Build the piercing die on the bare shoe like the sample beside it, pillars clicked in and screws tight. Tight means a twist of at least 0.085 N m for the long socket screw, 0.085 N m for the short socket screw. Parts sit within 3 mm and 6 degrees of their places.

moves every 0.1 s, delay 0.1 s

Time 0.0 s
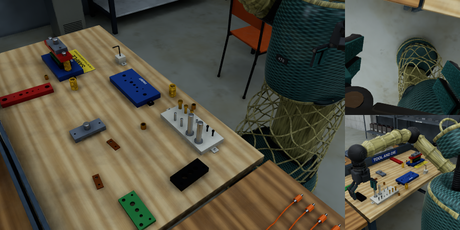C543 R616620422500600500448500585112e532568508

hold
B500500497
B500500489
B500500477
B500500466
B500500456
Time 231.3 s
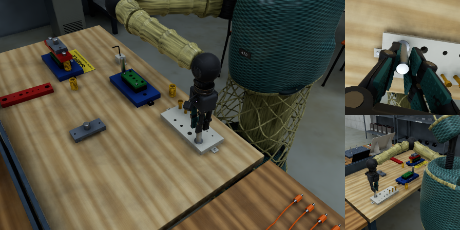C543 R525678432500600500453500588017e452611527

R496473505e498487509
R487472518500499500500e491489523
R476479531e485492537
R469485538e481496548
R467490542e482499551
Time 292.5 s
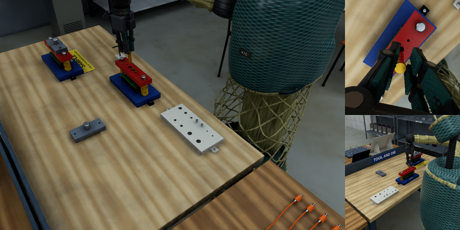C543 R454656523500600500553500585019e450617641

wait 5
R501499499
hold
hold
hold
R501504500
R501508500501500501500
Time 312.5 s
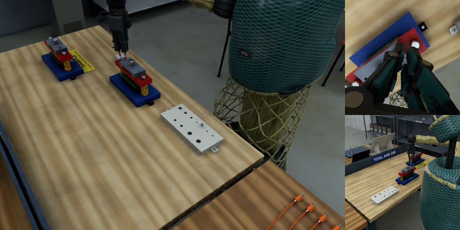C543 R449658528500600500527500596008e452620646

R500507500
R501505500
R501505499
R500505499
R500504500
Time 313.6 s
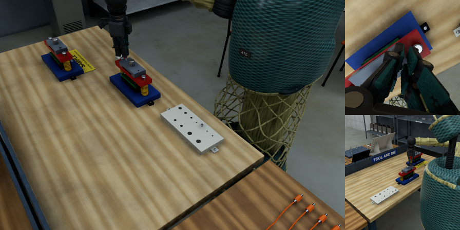C543 R449663527500600500526500597008e453621647

R501504500
R501505500
R501505500
R501505500
R500505499e499506498
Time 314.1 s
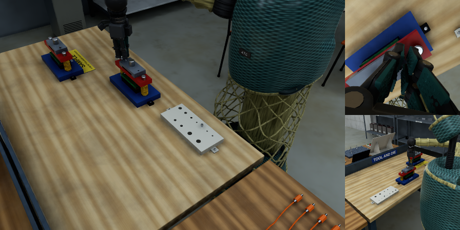C543 R449666528500600500526500597008e453621647

R500505499e499506498
R500504500e500503499
R500500500
hold
hold
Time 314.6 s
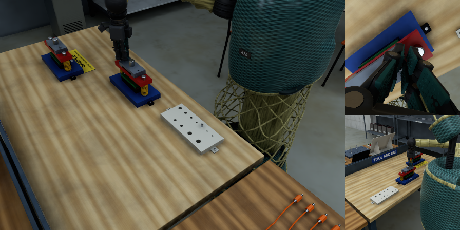C543 R448667528500600500526500597008e453623647

hold
hold
hold
R501499500
R501498500
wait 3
R500499500
R500501499
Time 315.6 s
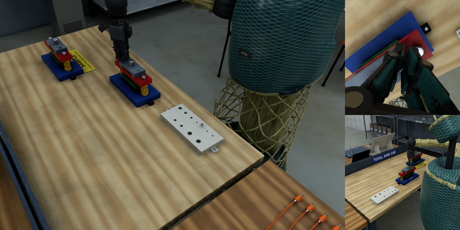C543 R449667528500600500526500597008e453623647

hold
hold
R501500500
hold
hold
R501500500500500500510
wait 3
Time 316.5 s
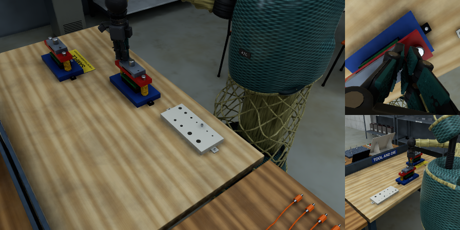C543 R449667528500600500526500597008e453623647

hold
R500500499
R500492499
R501479499
R508474493
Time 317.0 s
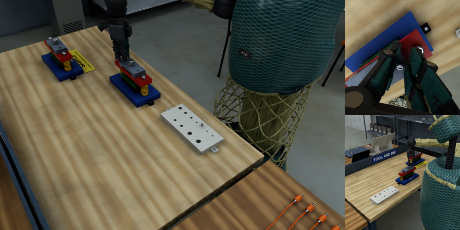C543 R448665528500600500526500597018e452623647

R519477482
R529487471e486491468
R535496464501499500500
R538503463
R538506463500499500500
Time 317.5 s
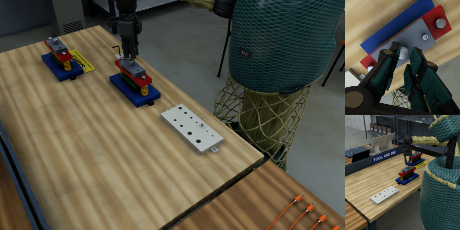C543 R461658514500600501525499597018e447617634

R538510463499498499500e488494456
R538514464e488501456
R536516465499499500500e490501452
R536517465e491499453
R537517464500499500500e493499448
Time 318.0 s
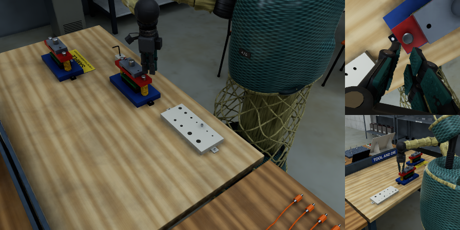C543 R481664495499600500523500597018e440614610

R537517464500499499500e495500448
R536517465499498499500e498501448
R535517466e500503448
R536517465499499500500e502504446
R536517464e505504445
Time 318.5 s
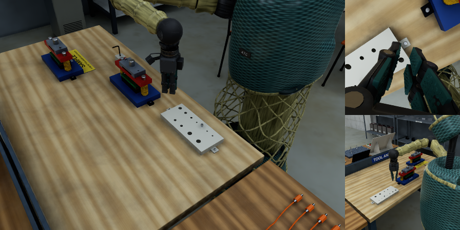C543 R501674476500600500521500598018e438614581

R536517465499499500500e507506446
R535516466e509506448
R531515470500499500500e509506455
R527513474e510507460
R522510479499499500500
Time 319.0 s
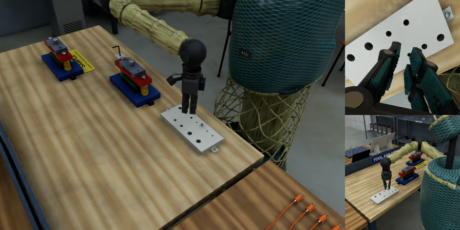C543 R519683458499600501519499598018e442617552

R517507484
R510505490
R504502496
hold
hold
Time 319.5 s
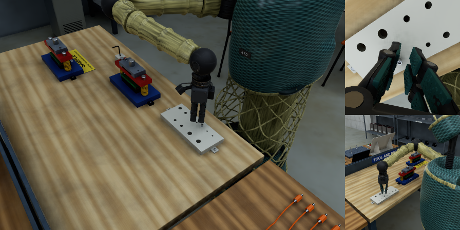C543 R525686452499600500519500598018e445618540

hold
R503509499e501509496
R506517498
R505518499
R502513500
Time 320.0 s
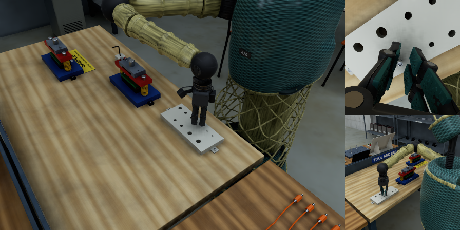C543 R526690451500600500519500598018e445620539

R501507500
hold
R500500500
hold
hold
hold
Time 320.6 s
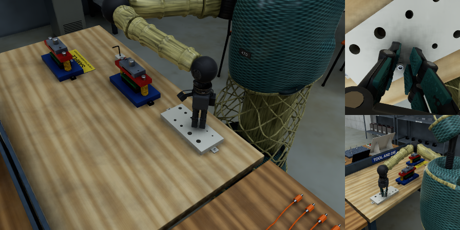C543 R527693451499600500519500598018e445622538

R501500500500499499482
hold
R500500500500500500500
hold
R500493500e499499502
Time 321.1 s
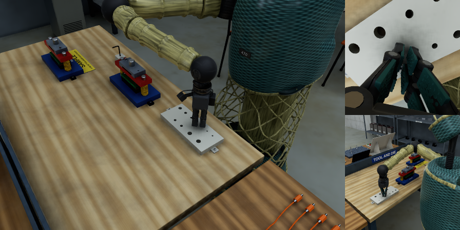C543 R527693451500600500518500598008e445622539

R500480500e500492502
R494470505e498484510
R484468514e494483523
R473471523500499500500e490487537
R466477529500498500500e487491548
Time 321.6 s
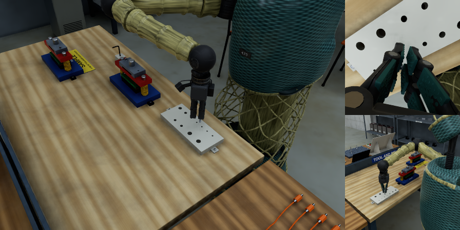C543 R524682454500600500518500598008e444617544

R463481531501498500500e488494551
R463483532501498500500e491495551
R463483532501497500500e493496552
R462482532e495497552
R462482532501498500500e497497552
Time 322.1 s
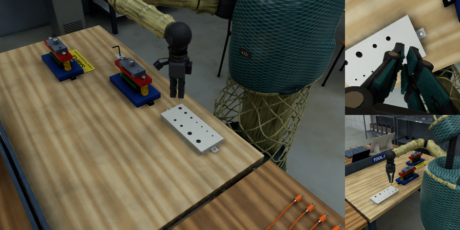C543 R504671471500600499514501599008e438613572

R462483532501498501500e499497552
R462483532500498501500e502498551
R462482532500498500500e504500549
R462484532501498500500e505502547
R463488532501498500500e506505545
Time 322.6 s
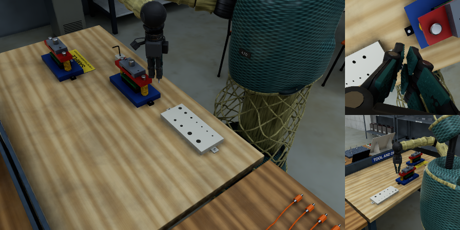C543 R483662489500600499510501599008e439613601

R466491529501498501500e507504538
R470495525501498501500e507503531
R476498520e506504526
R482499515500499500500e505504521
R489500510e503504513
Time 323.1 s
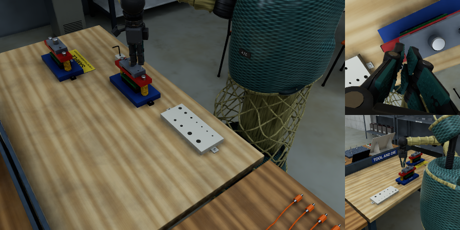C543 R466658504500600500506500600008e443615621

hold
hold
hold
hold
hold
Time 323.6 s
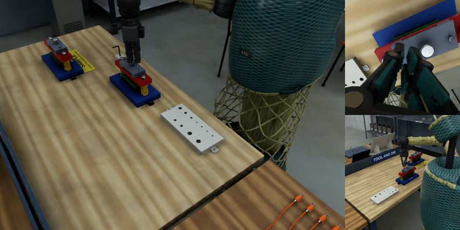C543 R463658506500600500506500600008e443616624

R501503500
R502506501501500500500
R502507501
R501506500
R500506500
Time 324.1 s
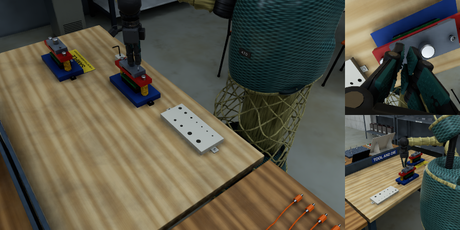C543 R464660507500600501506499600008e443617624

R500505500
R501505500
R501505499
hold
hold
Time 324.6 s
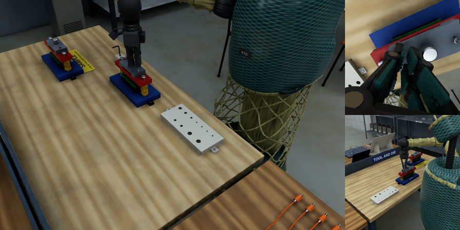C543 R464663507500600501506499600008e443617624

hold
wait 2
R500502500
R500504500
R501505500
R501505500
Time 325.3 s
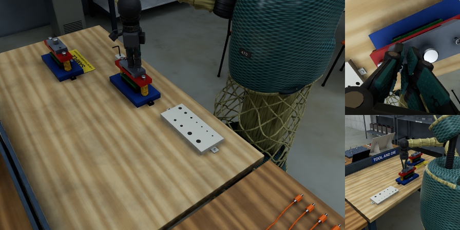C543 R463664507500600501506499600008e443618624

R501505500
R500505500
R500505499
R500504499
hold
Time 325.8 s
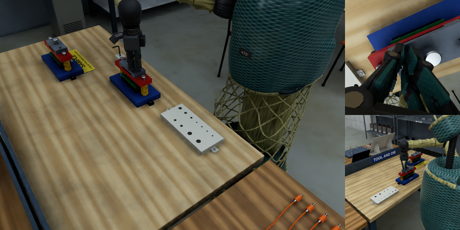C543 R464667507500600501506499600008e443619625

R501500500
hold
hold
R501500500500500500510
hold
hold
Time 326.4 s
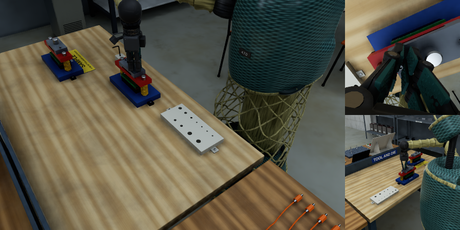C543 R464667507500600501506499600016e443619625

hold
R500493500e500501499
R500481500e500497499
R497474507500498500500e503493506
R491475519500495500500e507496519
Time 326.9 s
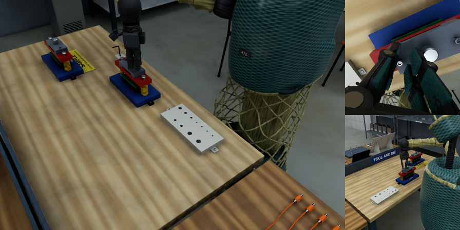C543 R463662507500600500506500600018e443618625

R485485532500492500500
R480495541500489500500
R479503544500487500500
R478506544500487500500
R479509543501487500500e521514541
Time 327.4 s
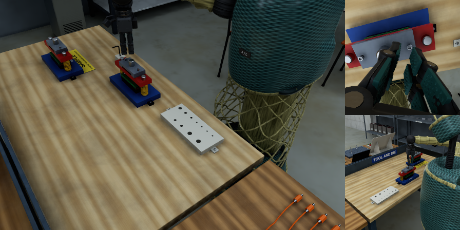C543 R454658527500600500487500599018e451620643

R479512544501486500500e523516541
R478513544501486501500e524515538
R479511543500487501500
R480511541500487500500
R480511540500487500500
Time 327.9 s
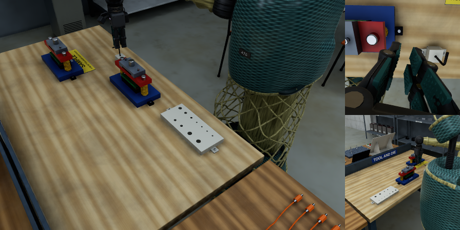C543 R442664551500600500462500593018e464627665

R482511537501488501500
R485510533501490501500
R488507525500492500500
R491505519500494500500
R494503512
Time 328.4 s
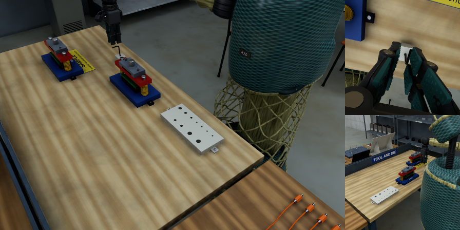C543 R434670568501600499445501584018e476631679

R498501505501499500500
hold
hold
R501499499500500501500
hold
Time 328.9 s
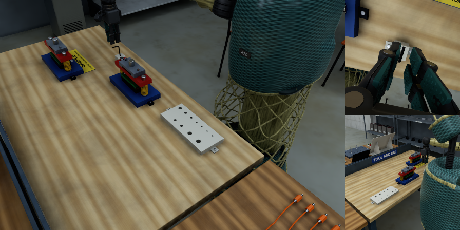C543 R433670571500600500443500582018e478632680

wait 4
R501499499
hold
hold
hold
R504509502
R508519504
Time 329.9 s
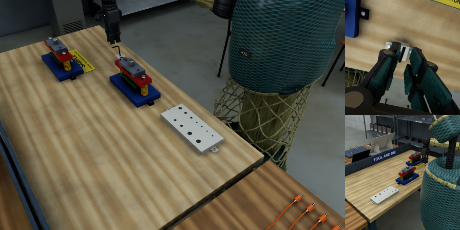C543 R433670571500600500443500582018e478632680

R507523505
R503522502
R502519500
R501514499
R501507500
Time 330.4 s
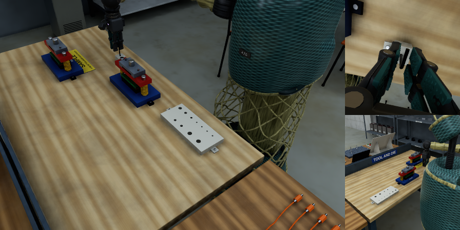C543 R435681572500600500443500582018e481633683

hold
hold
R500499499500500500482
hold
hold
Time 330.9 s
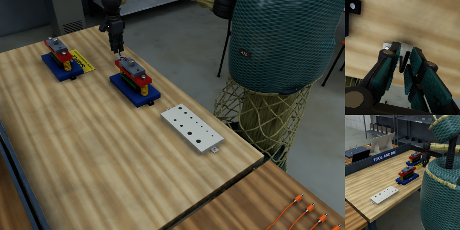C543 R435683572500600500443500582016e481634683

R501499500
R501497500
R501485500
R501471499500499500500
R503463494500493500500
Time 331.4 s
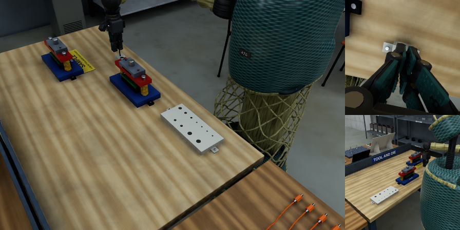C543 R435681572500600500443500582004e481634683

R505463488500483500500
R507471483500466499500
R508479481500452499500
R509484480500446500500
R509485479500444500500
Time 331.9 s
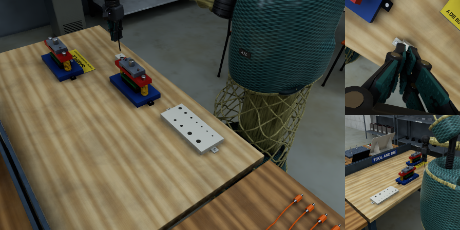C543 R437665567500600499417501556004e475631678

R509486478500444500500
R509485478500444500500
R510486478500444500500
R510485479500445500500e485496483
R510485479500445500500e486496483
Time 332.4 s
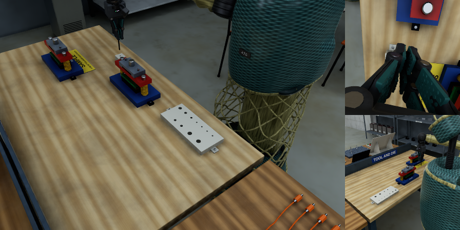C543 R442656554500600500415500447004e467626669

R509487478500444500500e486495482
R509485478499444500500e487492481
R510485479500444500500e487492480
R509485479500445500500e487493480
R509486478500444500500e487494479
